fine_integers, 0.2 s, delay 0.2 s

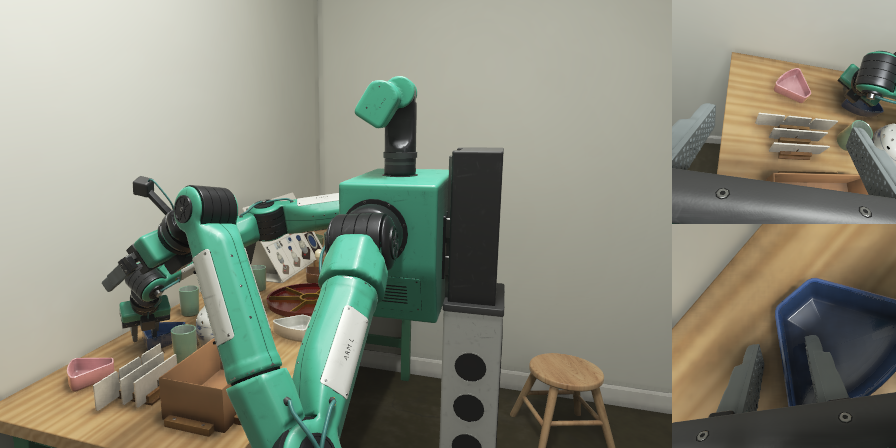R 686 133 31, 41 -37 -84, -67 -74 0, 36. L 415 445 317, 80 -20 -56, -15 -98 13, 110. Base. Camera -166 1120 559, 31 -93 -20, -95 -32 -1
68614,13304,3081,26384,-10203,7871,3554,41482,44498,31738,26186,-1138,13606,11000,0,0,0

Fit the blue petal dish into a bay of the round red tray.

68610,13316,3061,26389,-10204,7873,0,41472,44497,31744,26192,-1142,13608,11000,0,10,2
